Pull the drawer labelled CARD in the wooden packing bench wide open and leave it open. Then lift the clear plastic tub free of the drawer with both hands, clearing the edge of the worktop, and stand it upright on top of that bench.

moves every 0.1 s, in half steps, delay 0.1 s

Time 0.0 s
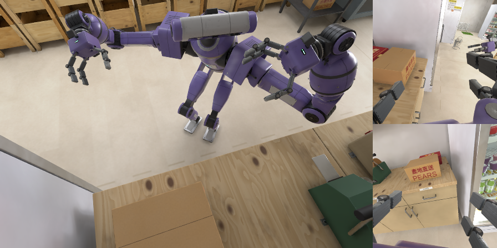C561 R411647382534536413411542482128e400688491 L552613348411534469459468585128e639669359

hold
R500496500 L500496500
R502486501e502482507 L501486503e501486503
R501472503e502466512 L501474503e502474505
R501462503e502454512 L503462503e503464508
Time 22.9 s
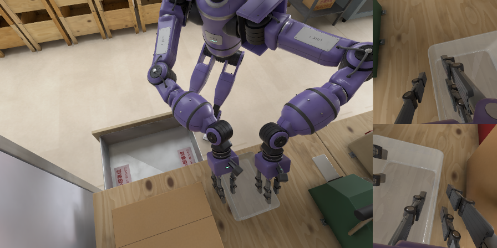C561 R539692283518579441405500470040e477652385 L581692282516583447405500470040e633607360

R496432516 L495430517
R493422523 L499422523
R492418531 L501420535
R489424539 L502426544
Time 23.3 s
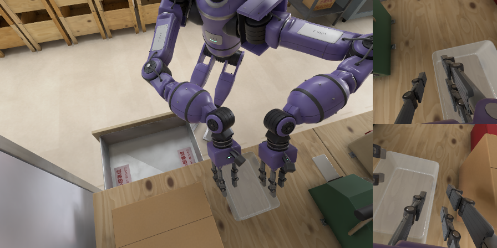C561 R538677287518579441405500470040e472646385 L580677287516583446405499470040e637603364

R487436544 L504436549
R487454538 L505454543
R492470527 L503472529
R497484514 L502484516
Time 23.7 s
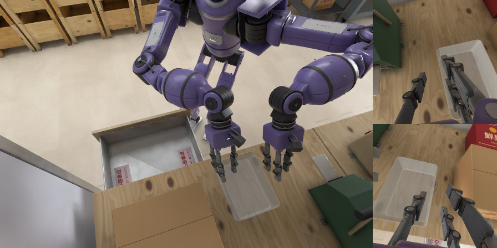C561 R535664295518578441405500470040e464641385 L581664297516583446405499470040e642599372

R499494504
hold
hold
hold
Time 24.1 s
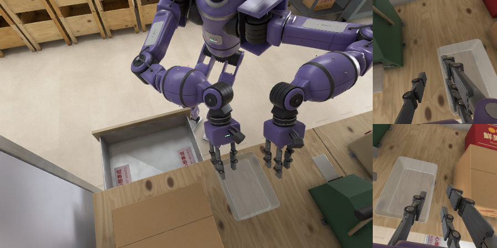C561 R535662297518579441405500470040e463640386 L581662298516583447405499470040e643599373

hold
hold
hold
hold
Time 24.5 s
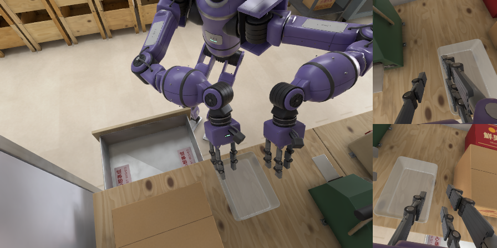C561 R535662297518579441405500470040e463640386 L581663298516583447405500470040e643599373

hold
hold
hold
hold
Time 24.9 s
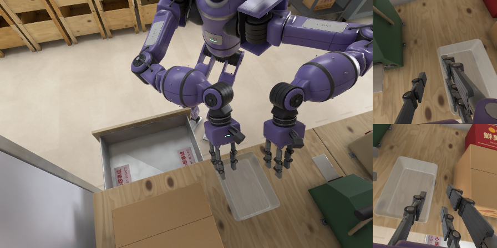C561 R535662297518579441405500470040e463640386 L581663298516583447405500470040e643599373

done
